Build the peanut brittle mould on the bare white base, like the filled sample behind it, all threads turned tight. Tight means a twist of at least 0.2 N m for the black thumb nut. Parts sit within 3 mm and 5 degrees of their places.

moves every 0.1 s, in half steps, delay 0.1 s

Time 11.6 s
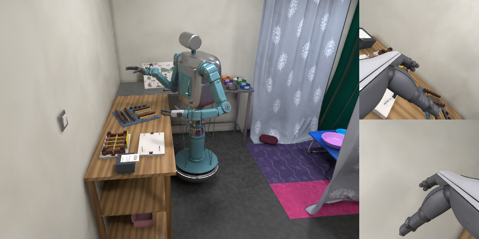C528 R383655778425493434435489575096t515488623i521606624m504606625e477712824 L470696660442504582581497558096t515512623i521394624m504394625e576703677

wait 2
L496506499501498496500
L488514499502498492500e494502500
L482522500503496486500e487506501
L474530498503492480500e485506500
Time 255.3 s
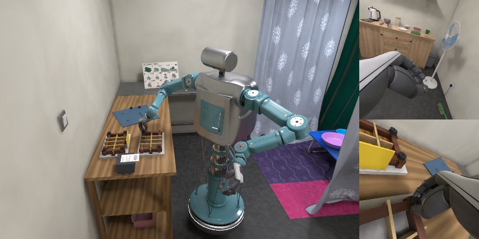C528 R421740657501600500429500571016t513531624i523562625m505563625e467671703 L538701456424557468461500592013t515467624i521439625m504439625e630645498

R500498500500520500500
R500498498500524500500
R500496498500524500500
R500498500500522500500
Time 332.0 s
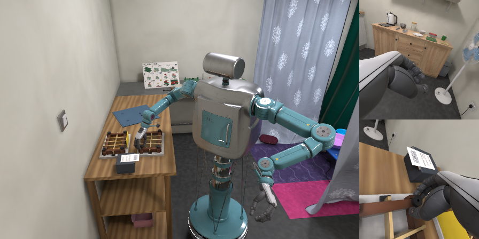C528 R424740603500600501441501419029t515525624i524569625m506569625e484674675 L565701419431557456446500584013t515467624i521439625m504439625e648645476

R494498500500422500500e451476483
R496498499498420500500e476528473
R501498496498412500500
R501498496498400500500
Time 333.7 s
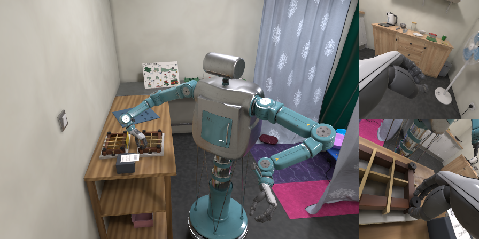C528 R423739602500600500587500450029t515525624i524569625m506569625e452670652 L565701419431557456446500584013t515467624i521439625m504439625e648645476

R500500500500502500500t500504500i500495500m500495500
R500500500500504500500t500499500i500495500m500499500
R500500500500506500500t500501500i500499500m500499500
R498500500500514500500t501510498i499496499m500495498
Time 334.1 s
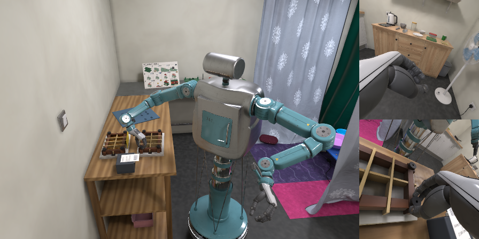C528 R423739602500600500586500449021t515528625i524563626m506564626e452670652 L565701419431557456446500584013t515467624i521439625m504439625e648645476

R498500500500526500500t502519494i498493497m499491496
R500500500500548500500t502522492i498490496m499489495
R500500500500574500500t502521493
R502500499500592500500t502521493i498489497m500489496e550484564
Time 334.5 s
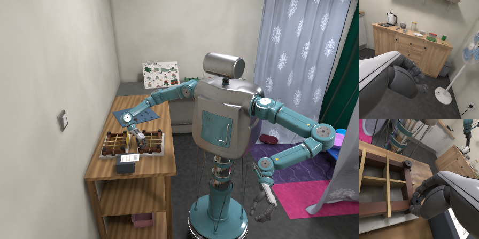C528 R423740602500600500579500438018t515530624i524563625m506563625e454668656 L565701419431557456446500584013t515467624i521439625m504439625e648645476

R502500499500602500500
R502500500500606500500m500490496
R501500502500604500500i499490497
R502502500500598502500e562502540
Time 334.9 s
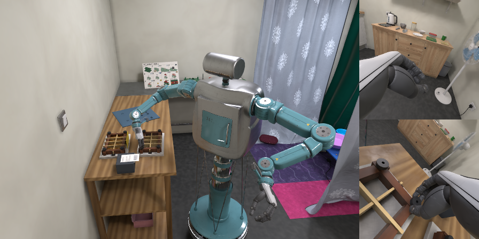C528 R423740602500600500524500403017t515530624i523562625m506562625e466666669 L565701419431557456446500584013t515467624i521439625m504439625e648645476

R502502500500594502500e576540525
R504500501500592500500e592580504
R502502499500598500500
R502502499500604500500
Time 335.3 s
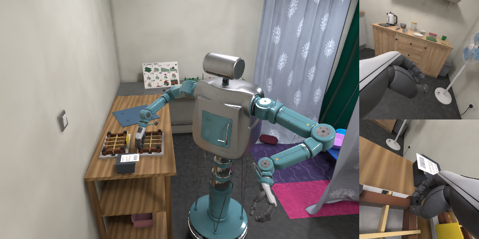C528 R423739603500600500449500414017t514530624i524562625m506563625e481673674 L565701419431557456446500584013t515467624i521439625m504439625e648645476

R502502499500610500500e588626421
R500502498502614500500
R500500498502616500500
R500500498502616500500
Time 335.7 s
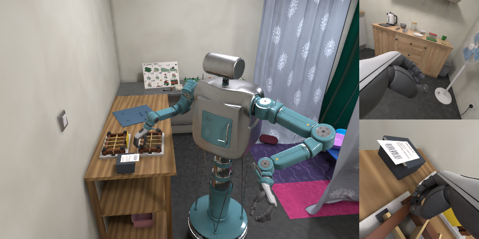C528 R423740603500600499404500473017t514530624i525562625m506563625e499696660 L565701419431557456446500584013t515467624i521439625m504439625e648645476

R501502496500614500500t504521493i497489496
R501502496500614498500e479544371
R501500496500600498500
R501500496502578499500
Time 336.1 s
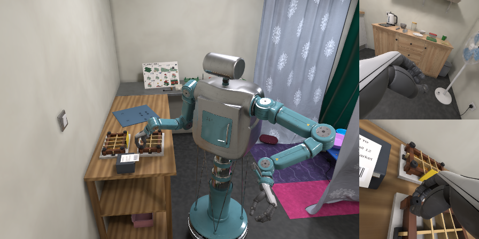C528 R423740602500600499415500552017t515530624i524562625m506562625e501711633 L565701419431557456446500584013t515467624i521439625m504439625e648645476

R501500496502548500500
R501500496500520500500
hold
hold
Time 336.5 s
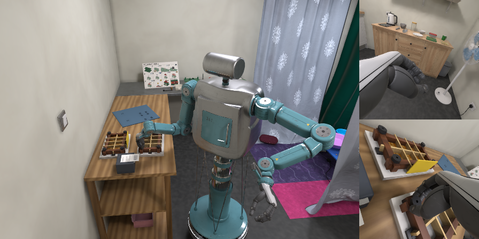C528 R423740602499600500441499581017t515530624i524562625m506563625e497713621 L565701419431557456446500584013t515467624i521439625m504439625e648645476

R500500498500498498500t503514496i499492497m500493497
Rt501503499i500498499m500498499
Rt500499500i500501500m500501500
R500500498500494500500t500498500i499501500m500501500e497500512
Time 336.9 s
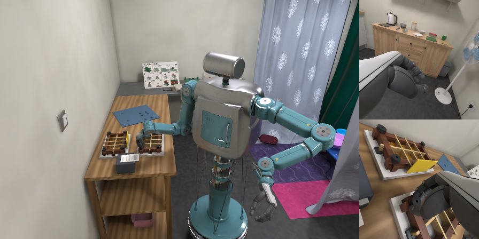C528 R423740602500600500441500581019t515530624i524563625m506563625e497713620 L565701419431557456446500584013t515467624i521439625m504439625e648645476

R500500498500480500500t500498500i499502500m500502500e502498525
R500500498500464500500t500498500i500502500m500502500
R500500500500436500500t500496500i500505500m500505500
R500502500500412500500m500505499e521474606
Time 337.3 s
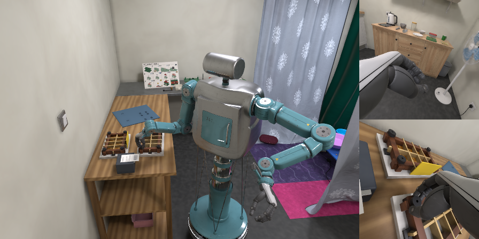C528 R423740602500600500431500572023t515528624i523566626m506566626e498713625 L565701419431557456446500584013t515467624i521439625m504439625e648645476

R500500502500396500500i500503500
R501500502498390500500m500501500
R501500502498388500500
R500498500500386500500i500499500
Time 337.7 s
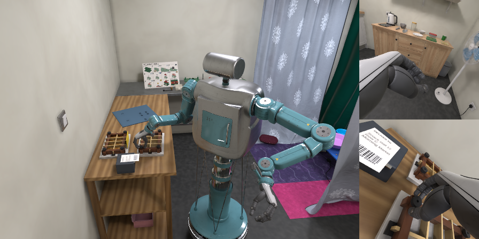C528 R423740602500600500400500502031t515524624i524570626m506570625e501705648 L565701419431557456446500584013t515467624i521439625m504439625e648645476

R498498501500386500500m500499500
R498498501498390500500
R498498501498400500500
R498498501498410500500
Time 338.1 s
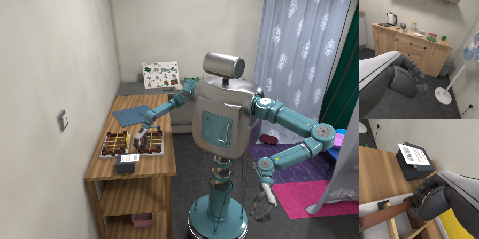C528 R424740602500600501423501437030t515524624i524569626m506570625e490683671 L565701419431557456446500584013t515467624i521439625m504439625e648645476

R496500501498416500500e412410505
R496500501500418500500e440464485
R498500501500416500500e461508474
R499498498498408500500
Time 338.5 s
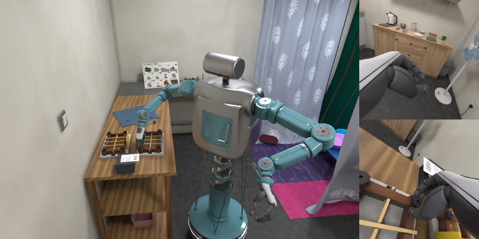C528 R423740603500600501481501402030t515524624i524569626m506569625e473665674 L565701419431557456446500584013t515467624i521439625m504439625e648645476

R499498496498398500500
R499498498500392500500
R498498500500394500500
R498498501500404500500
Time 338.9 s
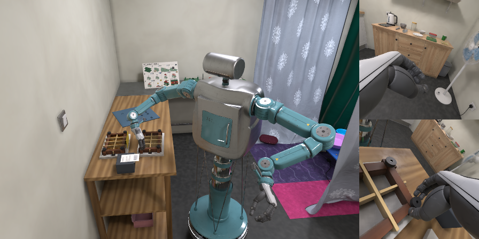C528 R423740602500600500550500414030t515524624i524569626m506569625e461667664 L565701419431557456446500584013t515467624i521439625m504439625e648645476

R498498500500418500500
R500500498500442500500
R500500498500470500500
hold
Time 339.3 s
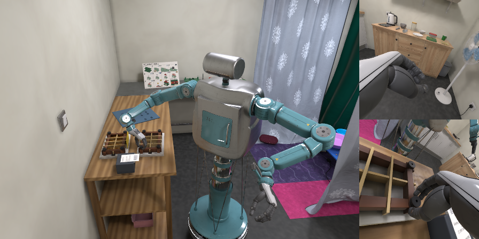C528 R423740602500600499586500449030t515524624i524569626m506569625e453670652 L565701419431557456446500584013t515467624i521439625m504439625e648645476

hold
R500500500
Rt500501500i500497500m500498500
Rt500504500i500494500m500495500
R500500500502502500500
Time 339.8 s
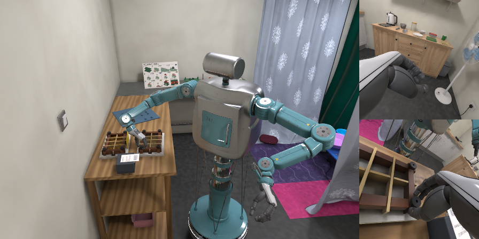C528 R423740602500600500587500451029t515524624i524569626m506569625e452670651 L565701419431557456446500584013t515467624i521439625m504439625e648645476

Ri500494500m500495500
R500500500500502500500t500503501i500499500m500495500
R500500500500504500500t500503500m500495500
R500500502500508500500t501500500i500497499m500499500
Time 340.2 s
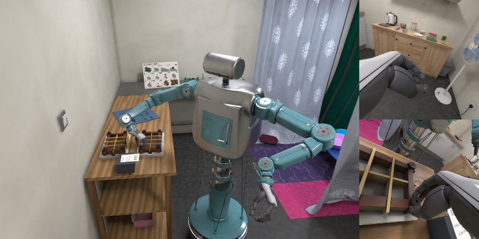C528 R423740602500600500586500449021t515528625i524564626m506563626e452670652 L565701419431557456446500584013t515467624i521439625m504439625e648645476

R500500502500516500500t501507498i499493498m500497498
R500500500500530500500t502515495i498489497m499493496
R500500500500554500500t502522493i498487496m499489495
R500500502500578500500
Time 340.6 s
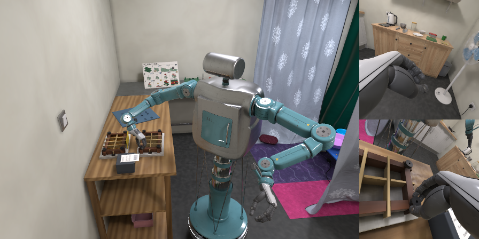C528 R423740602500600501577500436018t515529624i524562625m506562625e453669654 L565701419431557456446500584013t515467624i521439625m504439625e648645476

R502500500500592500500i498487496
R502500500500600500500
R500500500498602500500i498488496
R500500502500598502500t504521493
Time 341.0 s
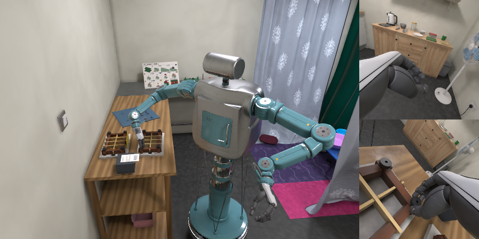C528 R423740602500600501530501405017t514529624i524561625m506562625e462665666 L565701419431557456446500584013t515467624i521439625m504439625e648645476

R501502502500594502500e566512539
R504502501500590500500e574538527
R504500501500590500500
R502502500500594500500e589588491
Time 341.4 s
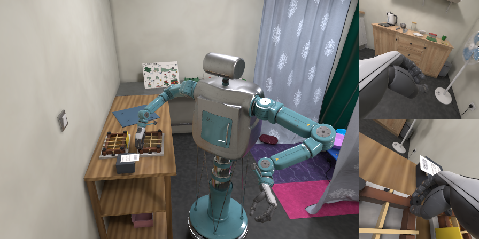C528 R423740602500600501464501407017t514530624i525561625m506562625e476667674 L565701419431557456446500584013t515467624i521439625m504439625e648645476

R502502500500602502500
R502500499500610502500
R502500499500614500500
R502502499500616500500
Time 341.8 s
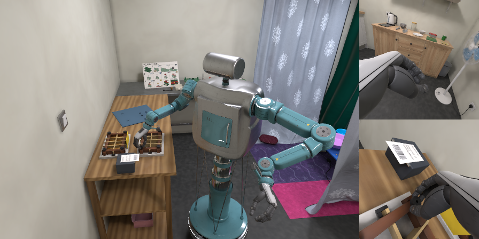C528 R423740603500600500408500461017t514530624i525562626m506562625e494688668 L565701419431557456446500584013t515467624i521439625m504439625e648645476

R502500499502616500500
R501500496502616499500
R501500496500616498500e485556360
R501500496500602500500
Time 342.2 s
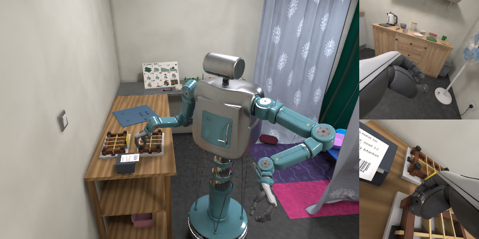C528 R423740603500600500405500531017t515530624i525562626m506562625e501708642 L565701419431557456446500584013t515467624i521439625m504439625e648645476

R501500496502582499500
R501500496502552499500
R501500496502524499500
hold
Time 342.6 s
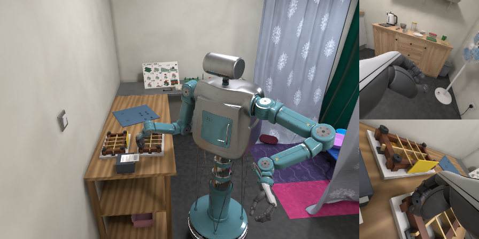C528 R423740602500600500440500580017t515530624i525562626m506562625e497713622 L565701419431557456446500584013t515467624i521439625m504439625e648645476

R501500496500500500500
hold
Rt503515495i498491497m500493497
Rt501504499i499497499m500498499
Rt500499500i500501500m500501500
Rt500498500i500501500m500501500
R500500498500492500500t500498500i500501500m500501500
R500500498500478500500t500497500i500502500m500502500
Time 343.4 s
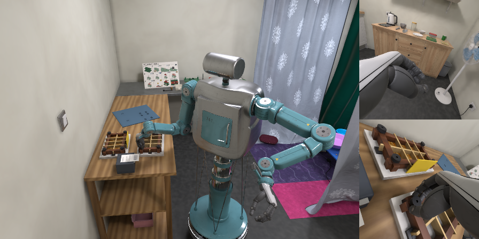C528 R423740602500600500441499581021t515528624i525564626m506564625e496713621 L565701419431557456446500584013t515467624i521439625m504439625e648645476

R500500498500462500500t500496500i500506499m500504499
R500500500499434498500t500497500i499506499m500505499e515486578
R500500502499410498500i499504500m501505500
R501500502500396500500i499501500m501502500e515454630
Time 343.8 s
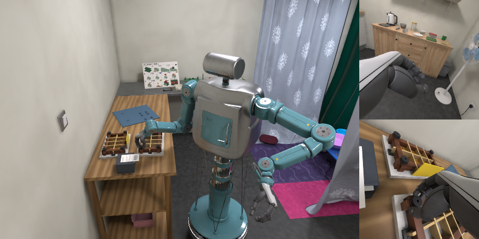C528 R423740602500600500421500562028t515525624i525569625m506568625e499712630 L565701419431557456446500584013t515467624i521439625m504439625e648645476

R501500502500390500500
R500500502498386500500m500499500
R500498502498386500500
R500498502498388500500
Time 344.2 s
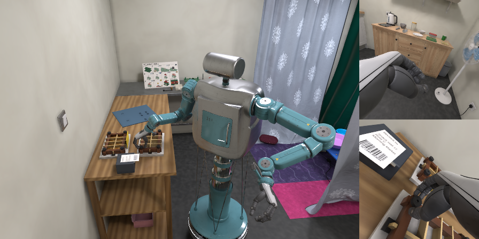C528 R423740602501600501401501490030t515525624i524570625m507570625e499700656 L565701419431557456446500584013t515467624i521439625m504439625e648645476

R498498501498390500500
R498498501498400500500
R498498501498410500500
R496500501498416500500e417416502
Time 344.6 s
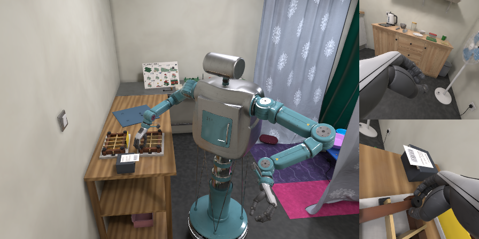C528 R424740603500600501436501423030t515524624i524570625m506569625e484675674 L565701419431557456446500584013t515467624i521439625m504439625e648645476

R494500500498418500500e445474482
R496498499498418500500e464514472
R500498498498408500500
R501500496500396500500
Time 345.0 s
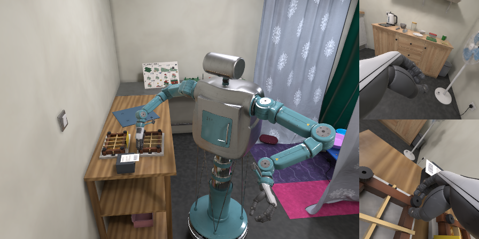C528 R423740603500600501489501401030t515524624i524570625m506569625e471667672 L565701419431557456446500584013t515467624i521439625m504439625e648645476

R499498498500392500500
R498498500500394500500
R500498502500404500500
R498498500500420500500
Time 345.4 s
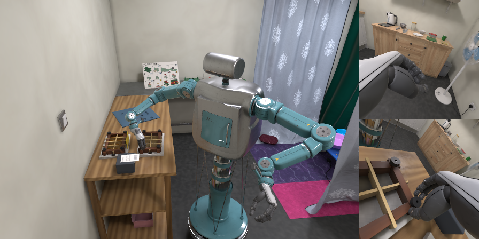C528 R423740602500600500559500419030t515524624i524570625m506569625e457667660 L565701419431557456446500584013t515467624i521439625m504439625e648645476

R500500498500446500500
R500500498500474500500
hold
R500500500
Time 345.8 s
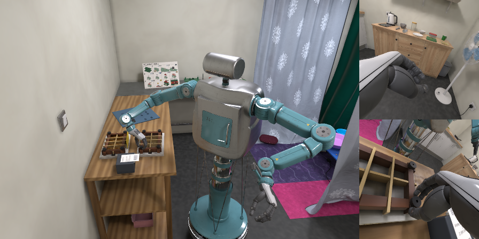C528 R423740602500600500587500450030t515524624i524570625m506569625e452670652 L565701419431557456446500584013t515467624i521439625m504439625e648645476

hold
Rt501501500i500498500m500498500
Rt501504500i500496500m500496500
Ri500496500m500496500
Ri500495500m500496500
